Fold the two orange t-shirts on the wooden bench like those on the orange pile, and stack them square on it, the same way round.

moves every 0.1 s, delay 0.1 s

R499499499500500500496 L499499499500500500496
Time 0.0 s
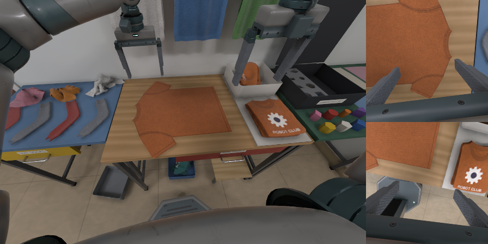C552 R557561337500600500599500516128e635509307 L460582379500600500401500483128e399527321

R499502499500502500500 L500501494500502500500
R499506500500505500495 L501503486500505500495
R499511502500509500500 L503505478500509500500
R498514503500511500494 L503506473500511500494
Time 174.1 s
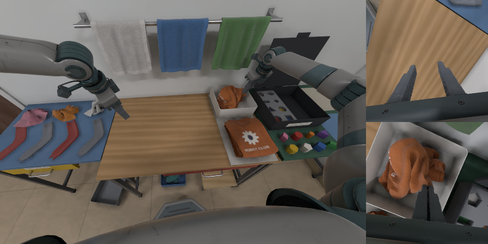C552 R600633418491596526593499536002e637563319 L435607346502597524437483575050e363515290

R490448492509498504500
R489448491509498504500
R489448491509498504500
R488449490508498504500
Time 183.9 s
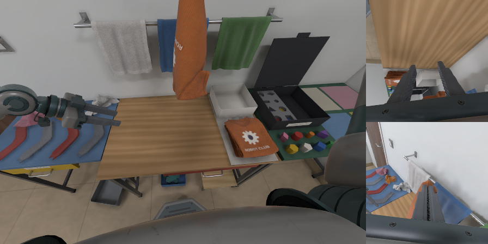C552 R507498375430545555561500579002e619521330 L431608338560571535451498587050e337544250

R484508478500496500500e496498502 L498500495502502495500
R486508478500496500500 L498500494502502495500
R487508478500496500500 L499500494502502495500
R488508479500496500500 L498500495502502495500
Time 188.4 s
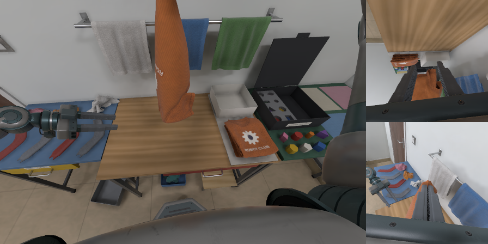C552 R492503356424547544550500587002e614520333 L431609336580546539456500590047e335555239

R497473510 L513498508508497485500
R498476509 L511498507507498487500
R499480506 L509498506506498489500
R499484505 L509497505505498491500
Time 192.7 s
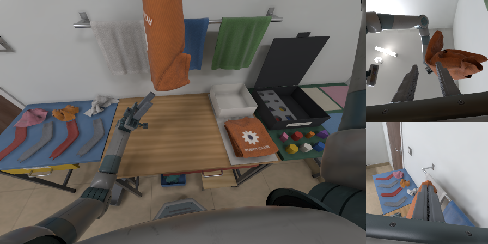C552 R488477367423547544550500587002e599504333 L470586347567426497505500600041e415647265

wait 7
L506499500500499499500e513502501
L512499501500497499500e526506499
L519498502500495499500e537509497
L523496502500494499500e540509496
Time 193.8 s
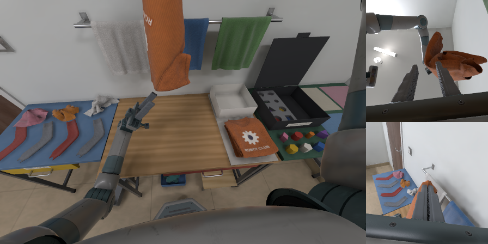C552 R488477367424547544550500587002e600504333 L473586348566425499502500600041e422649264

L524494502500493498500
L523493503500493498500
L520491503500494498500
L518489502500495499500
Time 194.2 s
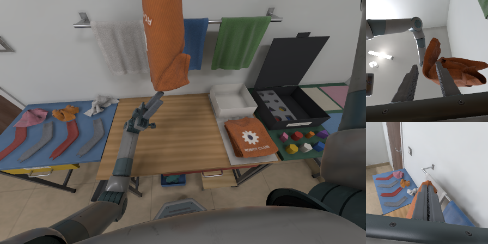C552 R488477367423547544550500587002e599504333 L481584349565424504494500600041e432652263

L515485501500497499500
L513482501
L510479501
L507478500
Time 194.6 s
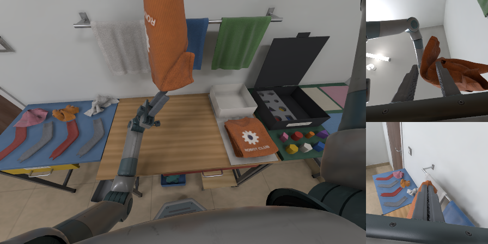C552 R488477367423547544550500587002e599504333 L486579350564423505492500600041e436651264

L505479500
L503481499
L501487499
hold
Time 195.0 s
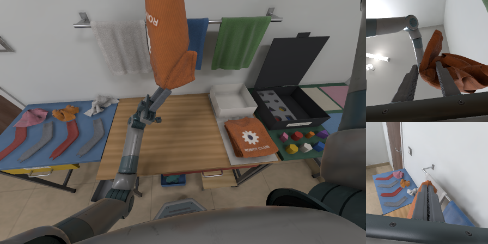C552 R488477367423547544550500587002e599504333 L488573350564423505492500600041e437651266

hold
hold
hold
hold
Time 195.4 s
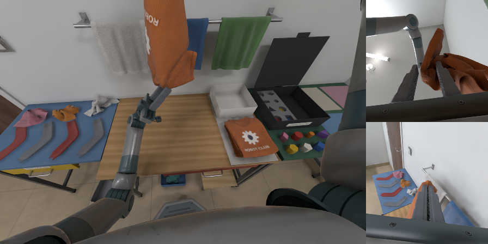C552 R488477367423547544550500587002e599504333 L488572350564423505492500600041e437651266

hold
L498499498
hold
hold
L499499499
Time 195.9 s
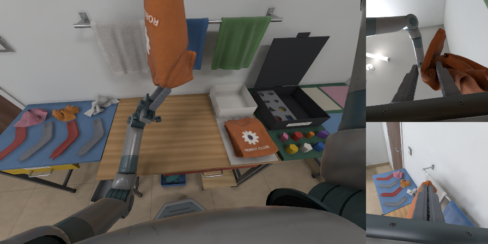C552 R488477367423547544550500587002e599504333 L488572350564423506492500600041e437651266

hold
hold
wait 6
L499499498500500500488
hold
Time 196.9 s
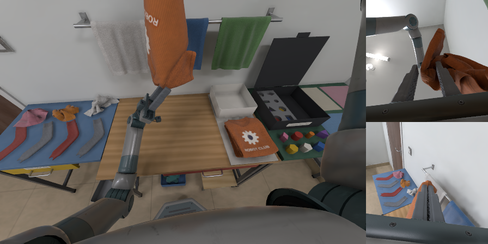C552 R488477367423547544550500587002e599504333 L488572350564423505492500600029e437651266

hold
L499499499500500500490
L499499499500500500490
L499499499500500500497
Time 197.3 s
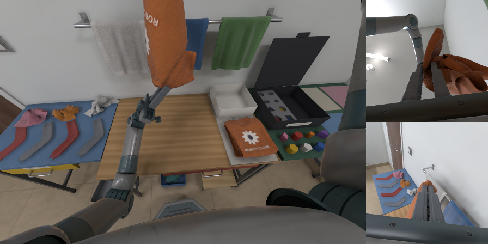C552 R488477367423547544550500587002e599504333 L487572350564423506492500600019e437651266

hold
hold
hold
L500499499500500500492
L500499499500500500492
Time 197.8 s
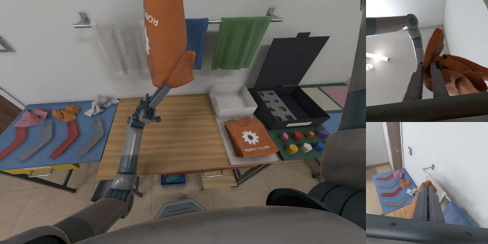C552 R488477367423547544550500587002e599504333 L487572350564423506492500600007e437651266

L500499499500500500495
hold
L499499498
hold
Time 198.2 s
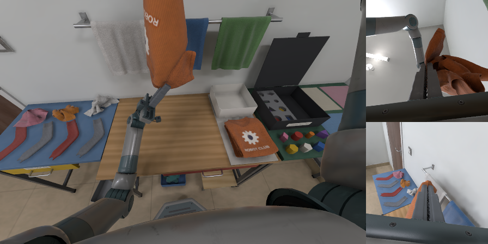C552 R488477367423547544550500587002e599504333 L488572350564423506492501600003e437651266

hold
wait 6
R505501499 L499496499500498503500e490498502
R510502500 L498492499499497506500e482498502
R516505501 L496488500499496509500e473496503
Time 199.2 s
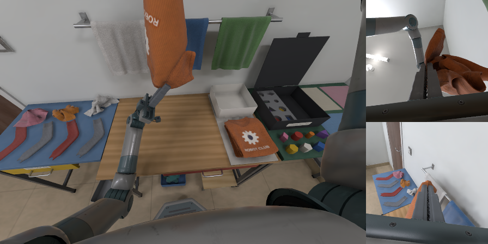C552 R490477367423547544550500587002e601505333 L487572350566425507490501599003e434651266

R518506501 L496487500498495511500e469495504
R521508501500499500500 L495486500498494512500e464493504
R521510501 L495485500498493513500
R523512501 L493483500498493514500
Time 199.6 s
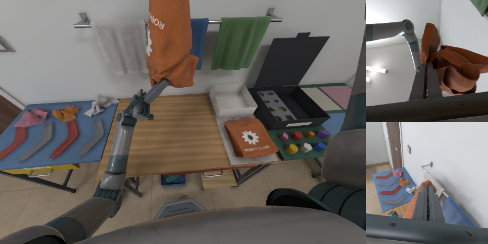C552 R497480368423547544549500587002e607509332 L486567351575435513484501599003e422649266

R523515502 L493482500497493515500
R524516502500499499500 L492482501497492516500
R524519501 L492481501497492517500
R524520501500498500500 L492480501496492518500
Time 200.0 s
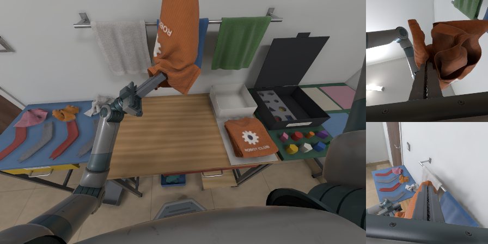C552 R505486370423547543549500587002e614516330 L484561351584451523475501597003e403642270

R524523500 L491479500496492518500
R523525501500498500500 L490478500495493518500e423439517
R522528500500497500500 L488478499494494518500e426430517
R521532500500496501500 L487477499493494518500e431422516
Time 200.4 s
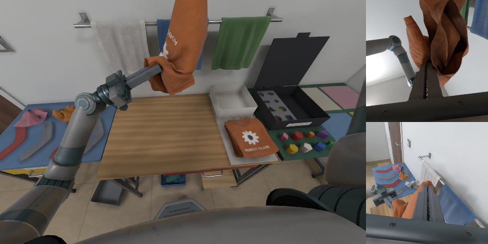C552 R513495370422547541547500588002e622524328 L481554352590472532466500594003e378622275

R521536499500495502500 L486477499492494519500e442421514
R522541499501494502500 L486476499492494519500e453422513
R523544498501494502500 L486476499491494519500
R521548498501494502500 L486477499492493519500
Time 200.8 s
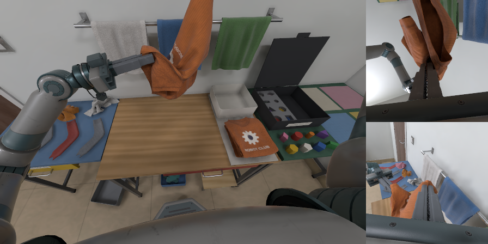C552 R521509370418545537541500591002e633537322 L476546352591496540460500592003e360595280

R519549497500494502500 L486478500492493519500
R516551497501494501500e526534475 L486478500492495520500
R513551496501494501500 L487479500491498520500
R509549495501495502500 L488479499490500521500
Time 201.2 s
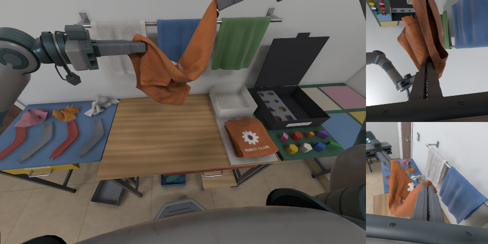C552 R527529370415542531534500594002e642550314 L471539353586524545454499589003e355574285

R506547495500495502500 L489481498490502521500
R502545495500495502500 L489480498490502521500
R500544494501494502500 L489481498490502521500
R496543493501495503500 L490481498491502520500
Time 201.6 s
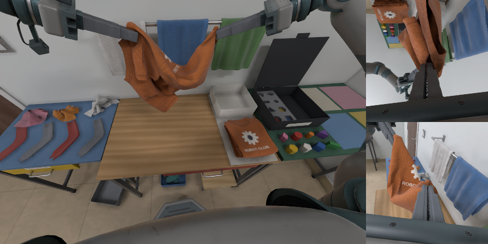C552 R528545368412539526528500596002e647558307 L467533352578550538457499590003e358555293

R495542493501495503500 L490483498491502519500
R493540492501495503500 L491483498492502519500
R491538492501495502500e502516494 L491484498492502518500
R489536492500495502500 L492485498492501518500
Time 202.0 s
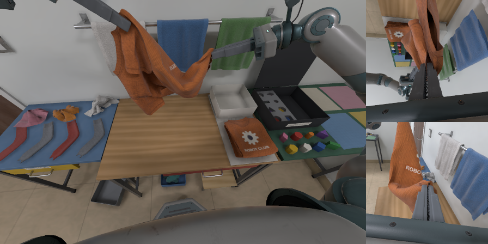C552 R526558366409536521523500597002e649565303 L465528352567567531459499591003e364539300

R488535492500496502500 L492486498493501517500
R488533492500496502500 L492487498493501516500
R487531492501497502500 L493488498494502515500
R487528493501497502500 L494489498494501513500
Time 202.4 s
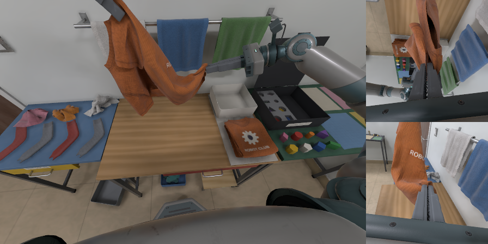C552 R522569364407534517518500598002e648570302 L462523352553581523461499592003e373525304

R486526493501497502500 L494490498494501512500
R487522493500497502500 L494491498495501511500e518474504
R488519494500497501500 L495493498496501510500e515475501
R492512495 L497495498e509482499
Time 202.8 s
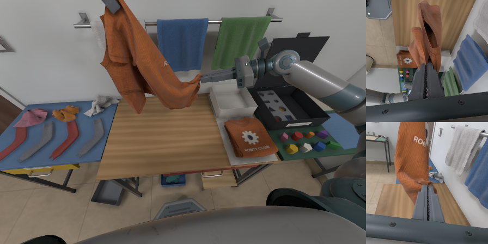C552 R518578362406531514515500599002e647575302 L460520352542589516463500593003e379516306

L498497498499500503500
R498501498
hold
hold
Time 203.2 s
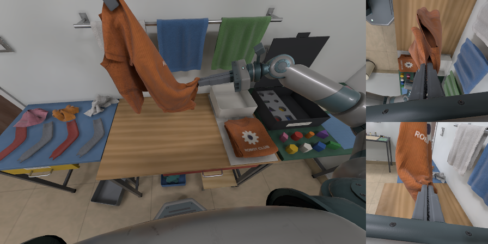C552 R517579362406532513514500599002e646576303 L460519352539591515463500593003e380513306

hold
hold
hold
hold
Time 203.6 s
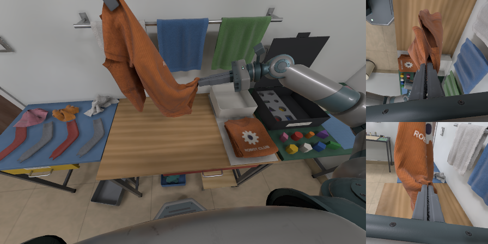C552 R517579362406532513514500599002e646576303 L460519352539591515463500593003e380513306

hold
hold
hold
hold
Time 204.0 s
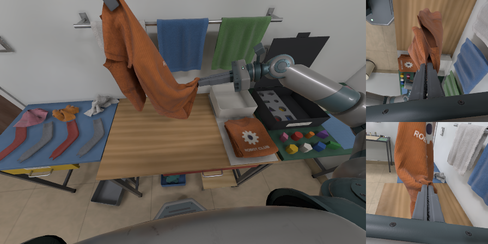C552 R517579362406532513514500599002e646576303 L460519352539591515463500593003e380513306

hold
hold
hold
hold
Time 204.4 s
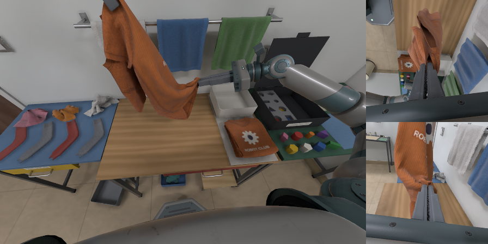C552 R517579362406532513514500599002e646576303 L460519352539591515463500593003e380513306

hold
hold
hold
hold
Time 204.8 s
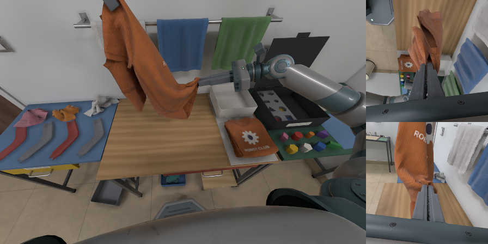C552 R517579362406532513514500599002e646576303 L460519352539591515463500593003e380513306

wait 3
R497502498501499502513
R495504498501499503533
R494507498501498504500
R494507499501498504515
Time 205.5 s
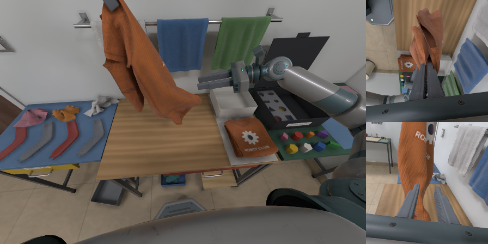C552 R515581362405528512513500599048e646579302 L460519352539591515463500593003e380513306

R495508498
R496507498501499503510e497509500
R497506498500499503500e498507500
R498504498
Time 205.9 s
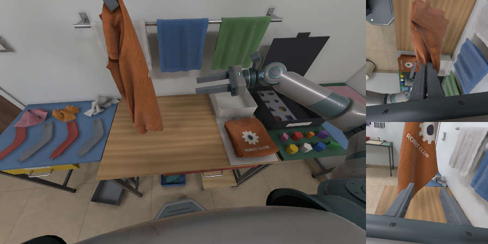C552 R514584362404525511511500599060e645582302 L460519352539591515463500593003e380513305

R499502499500499501500
hold
hold
hold
